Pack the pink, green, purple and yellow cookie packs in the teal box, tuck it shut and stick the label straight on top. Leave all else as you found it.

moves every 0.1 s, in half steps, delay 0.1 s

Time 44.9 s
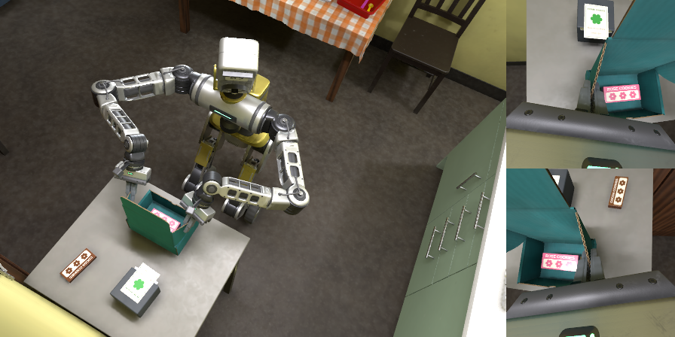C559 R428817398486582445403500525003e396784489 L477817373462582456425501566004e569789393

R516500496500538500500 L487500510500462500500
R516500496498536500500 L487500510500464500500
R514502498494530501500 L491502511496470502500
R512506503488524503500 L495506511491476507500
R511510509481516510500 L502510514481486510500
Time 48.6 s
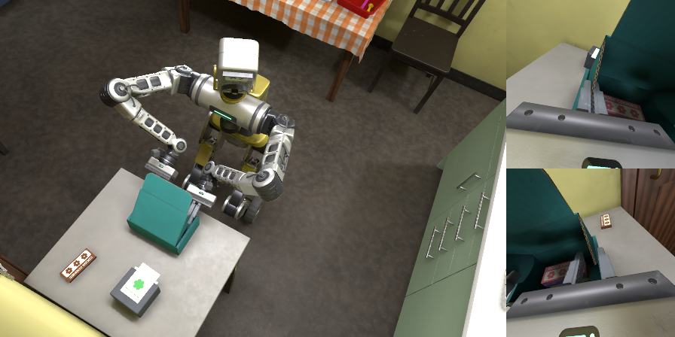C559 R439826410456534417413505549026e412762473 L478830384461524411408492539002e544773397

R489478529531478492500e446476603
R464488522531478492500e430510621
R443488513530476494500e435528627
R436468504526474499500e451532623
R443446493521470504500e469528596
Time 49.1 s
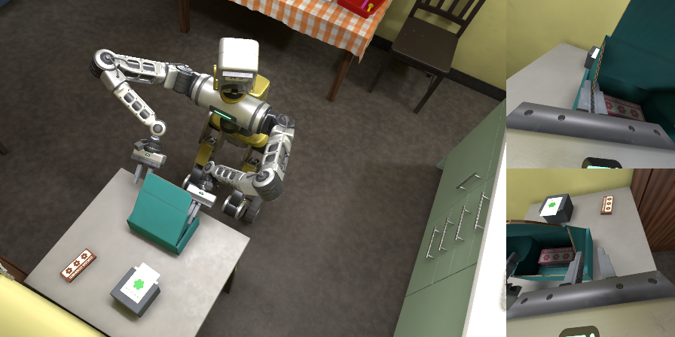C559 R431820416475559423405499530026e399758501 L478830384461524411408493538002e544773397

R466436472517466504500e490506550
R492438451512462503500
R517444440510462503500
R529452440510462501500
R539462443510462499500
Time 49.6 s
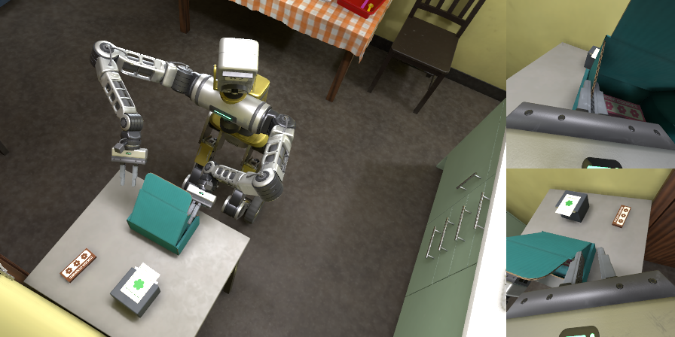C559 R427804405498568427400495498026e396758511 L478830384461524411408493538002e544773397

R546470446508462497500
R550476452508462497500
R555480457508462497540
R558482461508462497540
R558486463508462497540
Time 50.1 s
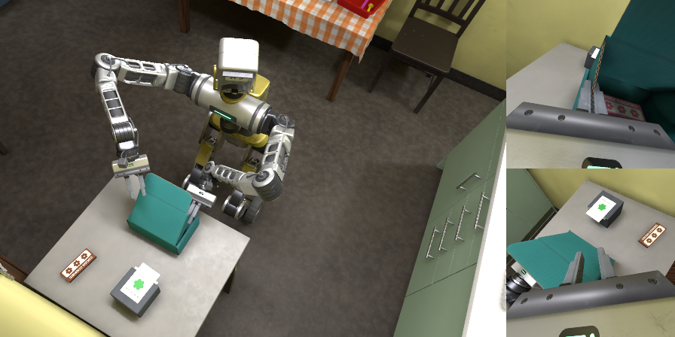C559 R440797392524573436407499464041e400758496 L478830384461524411408493538002e544773397

R558488467508462497540
R559488469508462497540
R557490471507462495500
R553494473507462495500
R549498476507462495500
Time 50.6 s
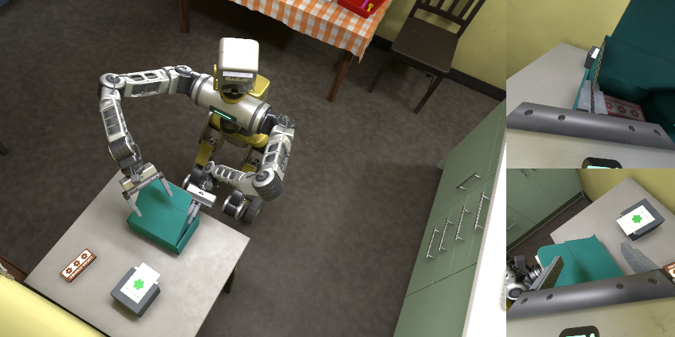C559 R455794383546576455425506434106e408763478 L478830384461524411408493538002e544773397

R548502480505462495500
R540510483506464497500
R533516488506468497500
R521514493504478498500
R512512501502486498500
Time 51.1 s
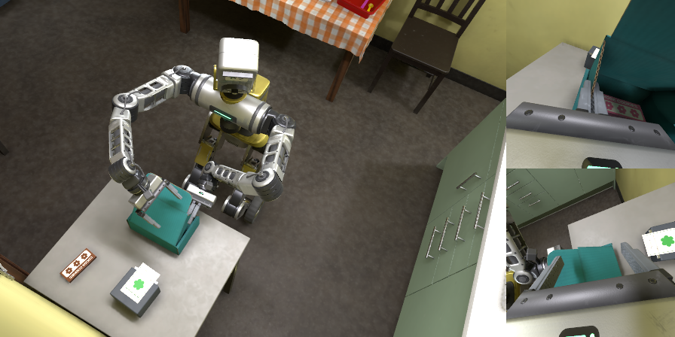C559 R466796379560576477450513414106e421769462 L478830384461524411408493538002e544773397

R509516511
R510520517
R510522519504500502500
R510524519508500501500
R510530519510500501500e494500503
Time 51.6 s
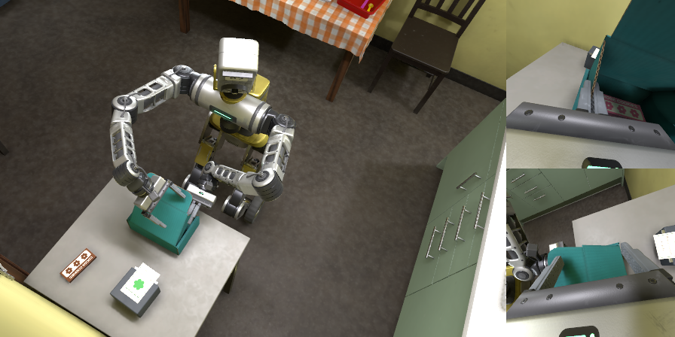C559 R469800382561577481454515412106e420771462 L478830384461524411408493538002e544773397

R510536519512498503500
R510540517512498503500 L500500498
R508544513512498503500
R503544508513498505500
R500544502513498505500
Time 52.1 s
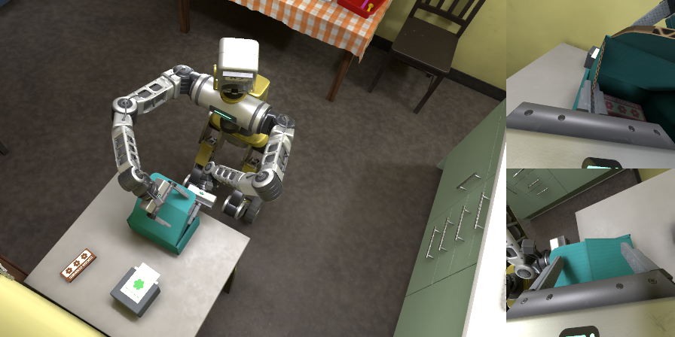C559 R471809386561578490455525414106e420773461 L478830384461523411408493539002e544773397

R498542496511498505500
R497540492508498503500
R495534491508498503500
R495530491506498503500
R495524491504498503500
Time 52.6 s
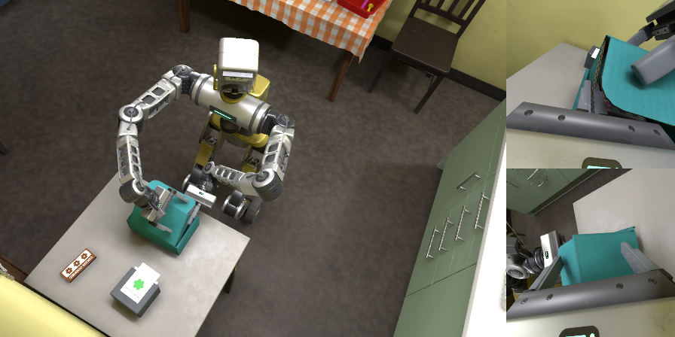C559 R471818385560580500456533417107e425778457 L478830383461524411408493538002e544773397

R495520491502498504494
R495516493502500504500
R497510494500500504500
hold
hold
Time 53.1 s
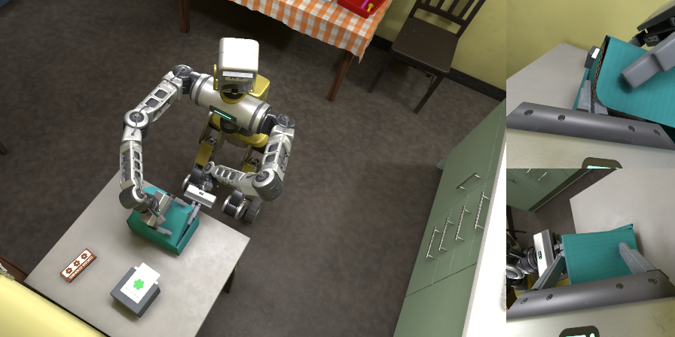C559 R470821384559581503456535417101e430780454 L478830383461524411408493538002e544773397

hold
hold
R498504498 L500498502500500500512
hold
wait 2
L502500504
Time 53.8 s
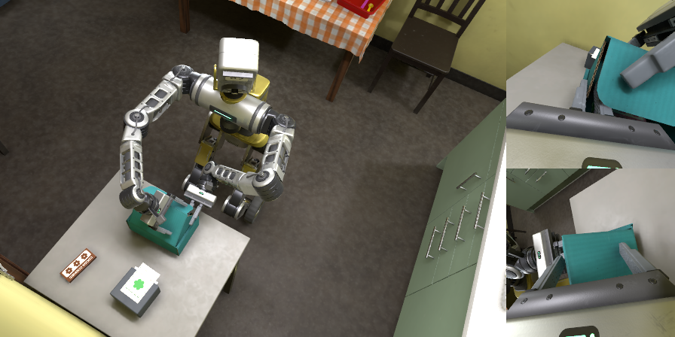C559 R470821384559581503456535417101e430780454 L478830384461524411408493538014e544773397

L508496517502498500500
R500506496498500502495 L516490532
R497510494495500505500 L521488540
R497514492491498507494 L524486533
R495518491487500508500 L532484512
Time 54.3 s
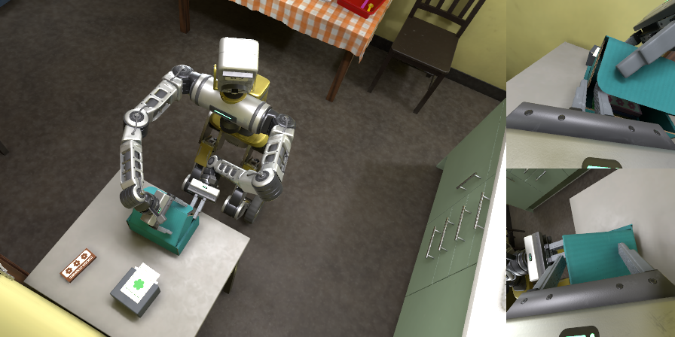C559 R470821384558582502457533416092e430779454 L482828390462525411408493538014e543773397

R495520495487500508494 L536484496
R494524497487500510500 L529486490502500498500e534476500
R498522498487500508497 L519494492505504489500
R498518498487500508500 L518494486506510479500
R498518500487500508500 L517488478505516473500
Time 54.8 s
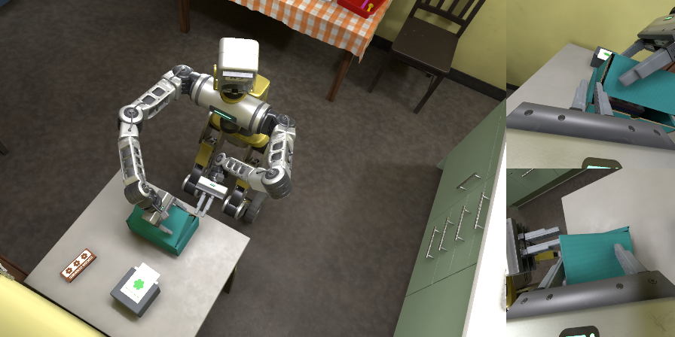C559 R470824383553584493455520413085e425779457 L489825390461528412408497540014e551768397

R498516500489500507500 L511480471505520471500
R498516502487500508500 L500474466503524471500
R500518504483500510500 L493472461499526474500e571472520
R500520504481500510500 L485472458495528476500e568492512
R500518502481500510500 L482474454491530479500e561504509
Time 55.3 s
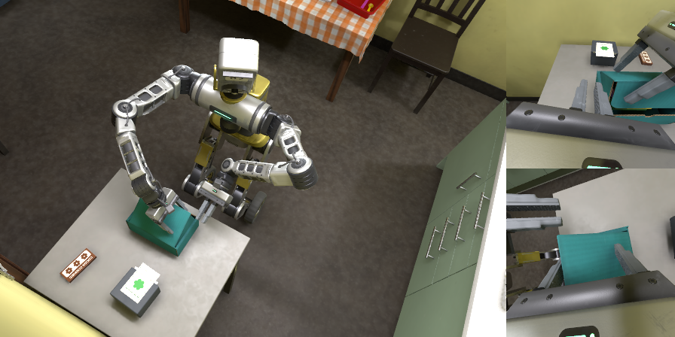C559 R471827384547586481455505411085e419777461 L489819381453540421420518557014e569757401

R500518502483500510500 L480476454490530481500e553510508
R500518504485500510500 L480478454488530481500e545514505
R501510508485500506500 L481482456488532481500e539516503
R500492514484500500500 L481486456488532483500e532516502
R497474529489498495500 L483490458486532486500e524518501
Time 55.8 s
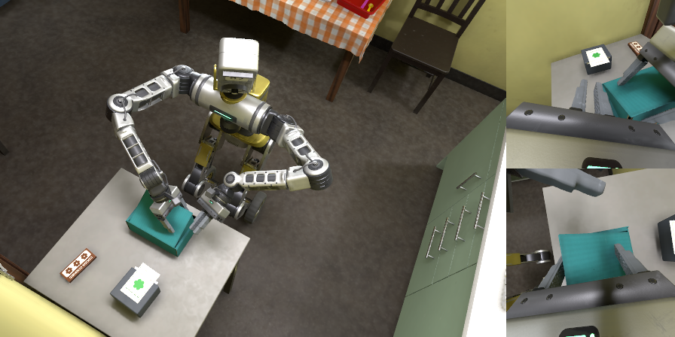C559 R471830386541585467455488412085e414774466 L484813369439542433444537574014e582760402

R496460547501498494500 L483492460486532486500e518516500
R497460561511500491500 L485496462486532486500e512514499
R496472565517500490500 L485500463484532488500e506512497
R493488561517500492500e478490531 L485504463485532490522e498510496
R495508545513500494500e484498520 L485510463485532490500e491508493
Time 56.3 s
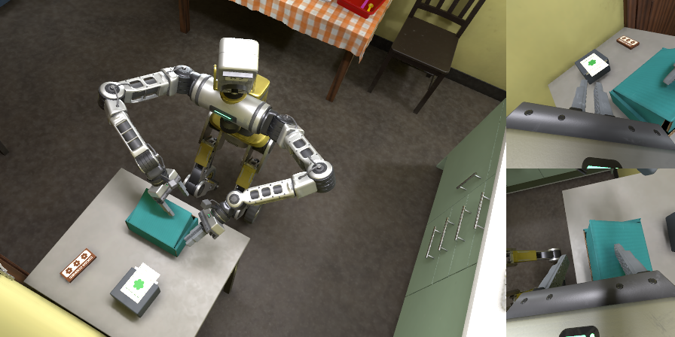C559 R470822400547584472454496411084e407771475 L480812358427543447473553580017e586763402

R499526528509500495500e489510509 L484514466483532490500e483506492
R500538518510500497500 L482518468481532492500e478510489
R501540512508500497500 L478522470479530494500
R503538508 L477526473477530497500
R503538506504500500500 L473530475475530497500
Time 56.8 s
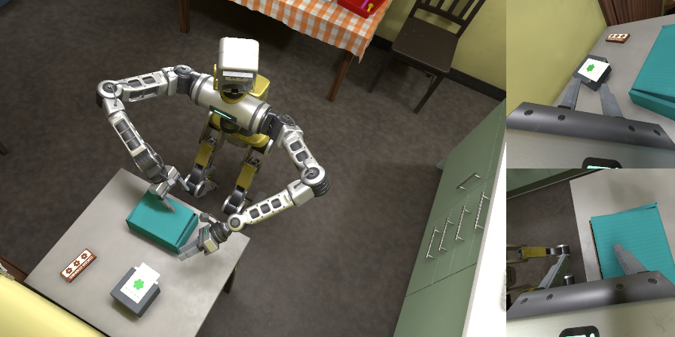C559 R470828406550584477454503411084e404772478 L475816349417540462499568574036e582766399

R500532502504500500500 L471530477476526499500e472542481
R500526500 L470532482474524501500e472552481
R500518500 L468534486470524504500e472556483
R500512500 L468538488468522506500e470560486
L467536490468518506500
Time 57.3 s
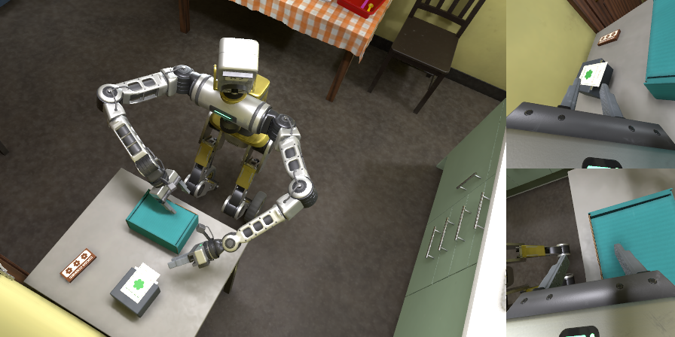C559 R471835406550584479454505411084e404776477 L467825344409532474515584553036e574778395

L469538494468516506500
L471536495469516508500
L476534499471514508500e474550499
L484524500478508505500e478530499
L490514499486504504500e488518501
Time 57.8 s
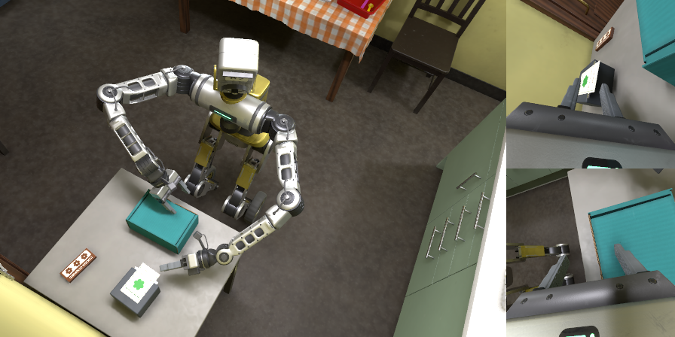C559 R471835406550584478454504411084e403776477 L459834343404520481515596525036e566794393

hold
L498504500
hold
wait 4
L498500498
hold
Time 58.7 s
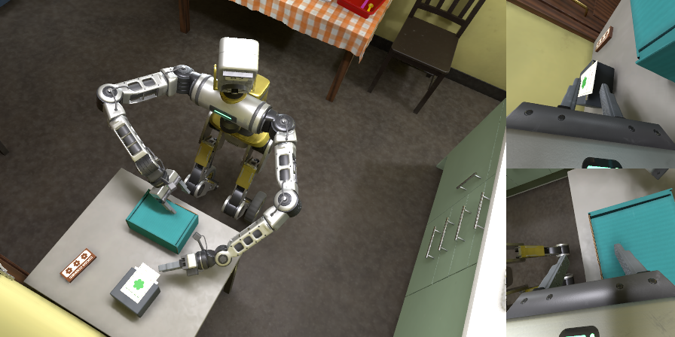C559 R471835407550584478454504411084e404776477 L459835343404518481514597522036e565796393

hold
hold
L490502497
L477504495
L467508494
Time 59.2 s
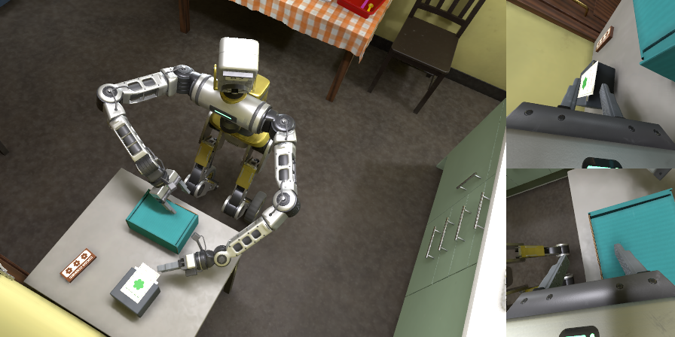C559 R471835407550584478454504411084e404776477 L457835343404518481514597522036e564797393

L463508492
L469508494
L479506494
L490504497
L496500498
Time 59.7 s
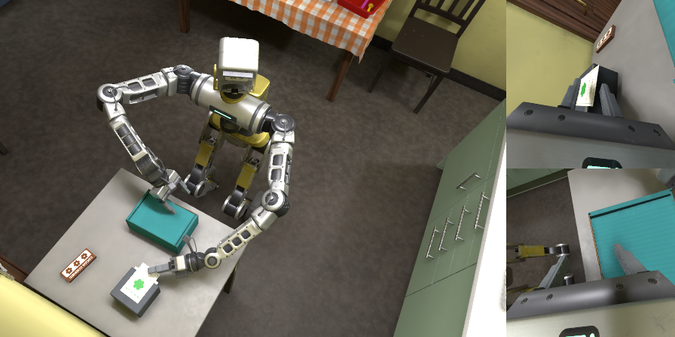C559 R471835407550584478454504411084e404776477 L449837341404518481514597522036e554798393

L498500498
L498500498500500500464
hold
L500500500
hold
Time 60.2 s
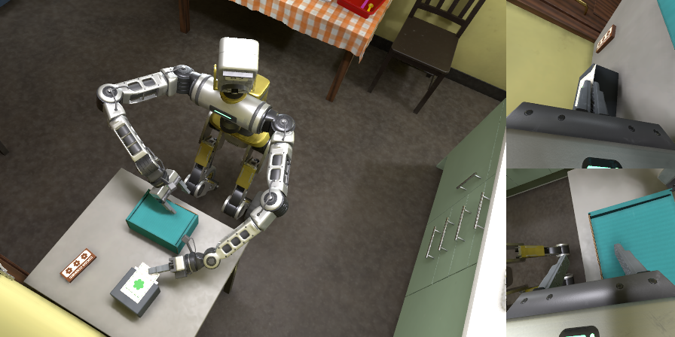C559 R471835407550584478454504411084e404776477 L449836341403518481514597521000e553799393

hold
hold
R500492500 L500496500
R498476498 L500486500
R487462492500506500500 L502466500
R472460485500514500500 L502450500
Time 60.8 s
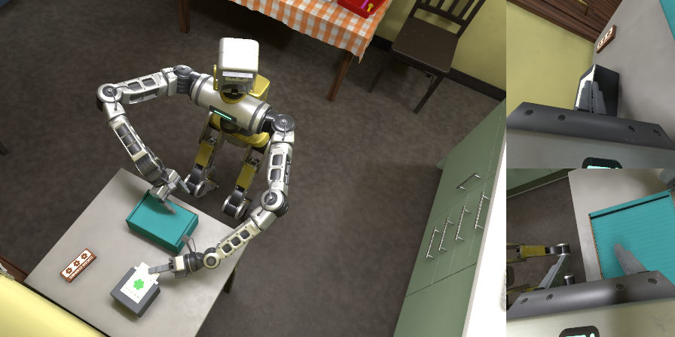C559 R470833406550584479454505411084e404775478 L449836341404518481514597522000e554798393

R446468472498522498500 L502444500
R423476461498528498460 L498448502
R408482457498530500460 L494460513498500502500
R408484459496528500460 L487476528495498505500
R411486461496528500464 L480484555491496509500
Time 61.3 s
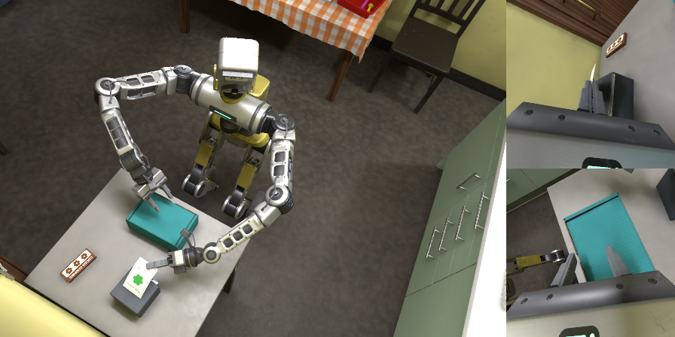C559 R455825399545583468437504422044e401773482 L449823342403518481513597521000e557789393

R419486464496526500500e499490506 L473480578490496513500
R442490473498518502500e501490506 L481478579490496513500
R466492484498512502500 L491480574491494511500
R479496491500508500500 L499484573493492511500
L516488581495492509500e517636556
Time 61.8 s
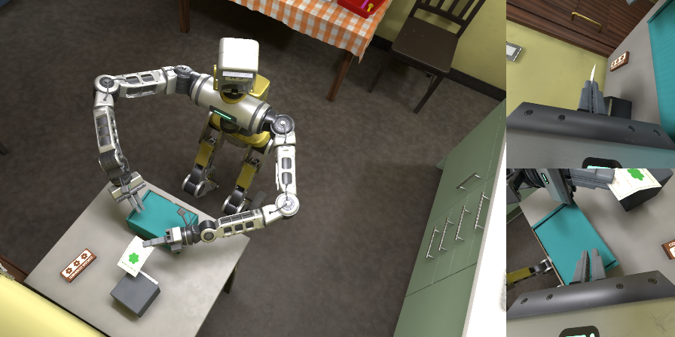C559 R437822391538583458423502436006e400772484 L444818360403507476504599514000e566809395

L535492586500490504500e519632572
L547498587506492499500e525602570
R500500500 L547506589509496495500e531564555
L541512590511500489500e531536537
L535516586510502487500
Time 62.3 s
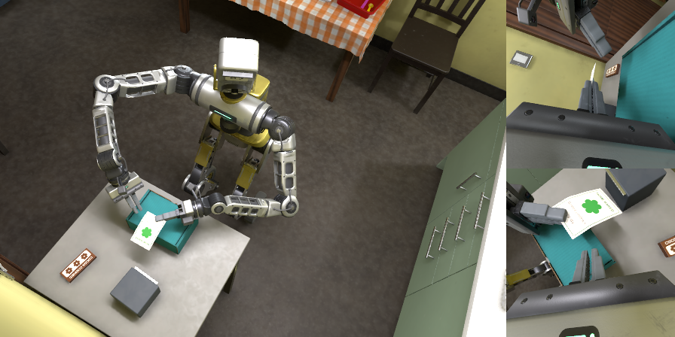C559 R435821390537582457422502437006e400772484 L453817383405507469502599515000e572838411

L522514566509502489500
L511510543507502491500
L502506520
hold
hold
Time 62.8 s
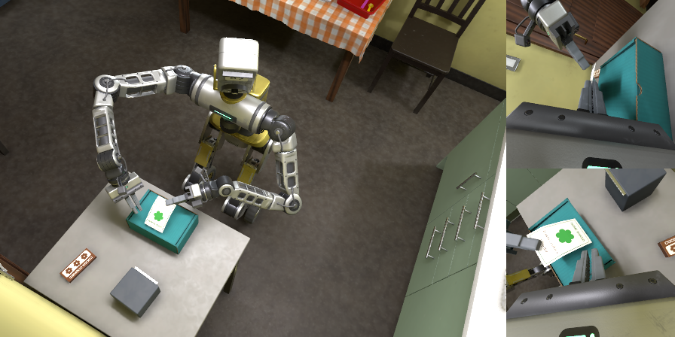C559 R435821390537582457422502437006e400772484 L458820398406517471511597521000e576842415

L500500502
hold
hold
L500508500
R504502498 L498516502500498500500
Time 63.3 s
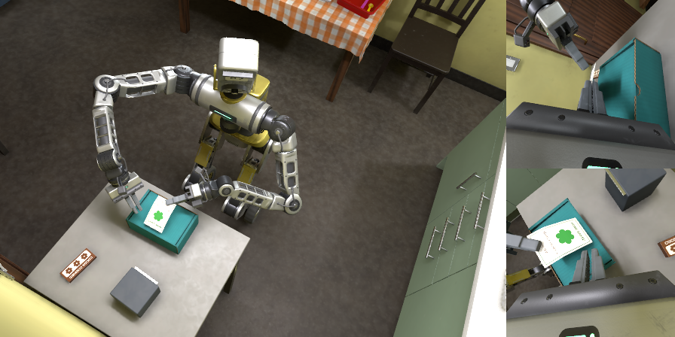C559 R435821390537582457422502437006e400772484 L458820398406517471511597521000e576842415

R513504492 L498524502
R529508486 L500526502
R553516475498500500500 L503526506
R571524467 L505526507e507518521
R567536468 L505526509e505522526
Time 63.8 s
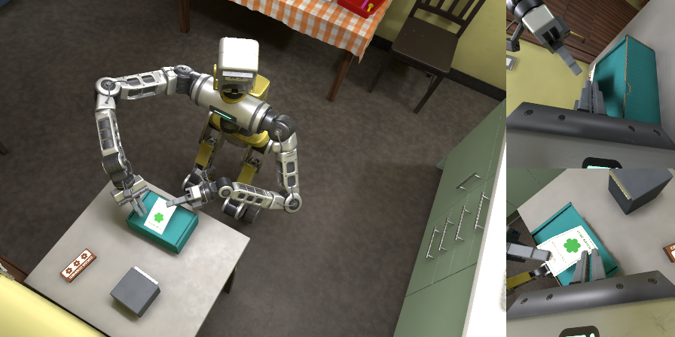C559 R441823387537582457422502437006e403772480 L458826399406517470511597521000e577844419

R549542474 L505524507e505520526
R525538487500500500500 L503518506e503516522
R508530497 L502512504e500512518
R500528500 Le499506510
R500524500
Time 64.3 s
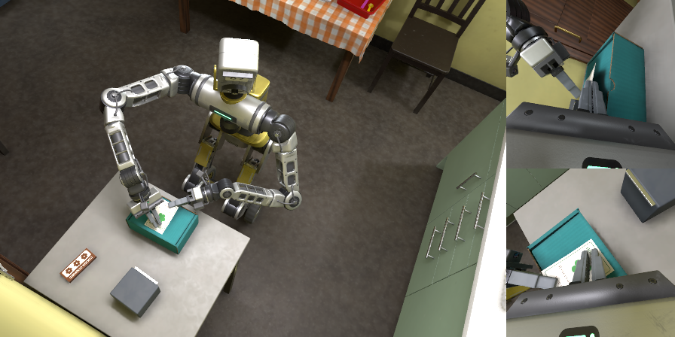C559 R452833382537582457422502437006e408775472 L460832401406517470511597521000e578849425

R498514500 L500500500
hold
hold
R500512500500500502500 L500500500500500500510
R500512500493500505500 L500500500500500500509
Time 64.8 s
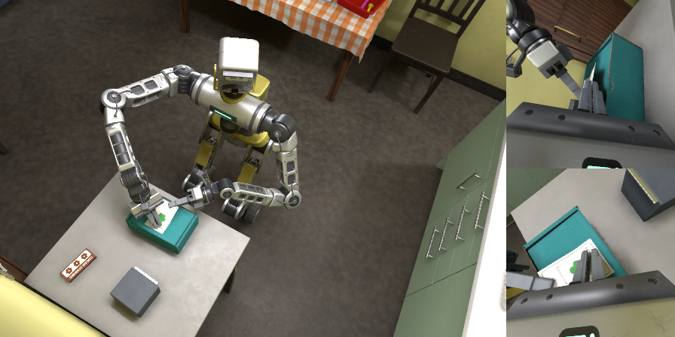C559 R452834382537582456422501437006e407776472 L460832401406517470511597521000e578849425

R500512500487500508500 L502500500
L510498503
R500512502498500504500 L523496505e518506514
L540494511e530512531
R500508502 L552492516e541510539
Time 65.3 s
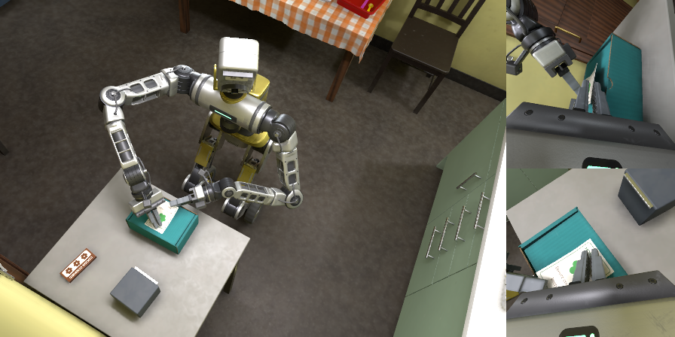C559 R452834382534580450422493437006e406775474 L462831402406517470511597521008e580850426

R500494502 L558490517e550500532
R503480510504498500500 L554490514e553488520
R517476536509500495500 L537492506504498498500
R527488559515500492500 L524494495509498495500
R524508545 L526494485517496492500
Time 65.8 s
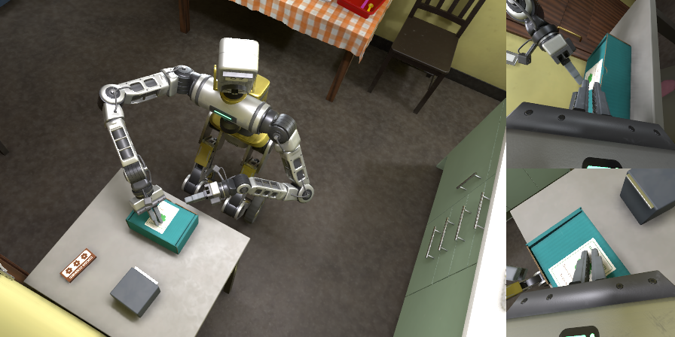C559 R454831385535581453422496437006e406772476 L475829405406518470511597522008e591849433

R510522517 L537492475523492487500
R502526502 L545488472526490485500
R498522500 L547488472528490484500
R500512500492500503500 L549486474529490486500
R500508502487500508500e501484506 L551484476527490487540
